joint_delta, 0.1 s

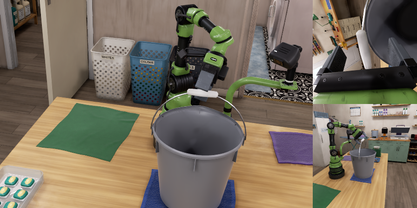R joints -40 -4 105 -65 70 132, 285 92 399, 69 -23 -68, -71 -2 -71, 94. Camera 1372 126 959, -86 -13 -49, -18 98 5

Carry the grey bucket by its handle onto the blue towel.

R417471403455684400500
